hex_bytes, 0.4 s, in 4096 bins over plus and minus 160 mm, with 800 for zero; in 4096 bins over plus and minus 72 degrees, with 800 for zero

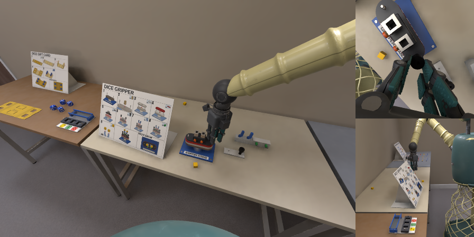R 166 475 427, 1 100 0, 93 0 37, 24. Base. Camera 606, 0 65 76, 100 0 0

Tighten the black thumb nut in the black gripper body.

83C7678008057FAD0AD11800800800
